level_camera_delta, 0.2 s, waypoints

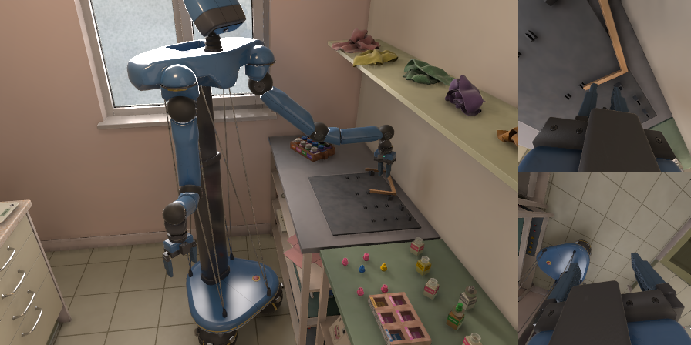R -301 975 1021, 0 100 -7, -70 -5 -71, 94. L 611 964 1640, 10 99 -4, 75 -10 -65, 28. Base. Camera 1947, -1 50 87, 100 2 0

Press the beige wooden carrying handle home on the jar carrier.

R500501500501500500500 L496508498501518498500 B500500500
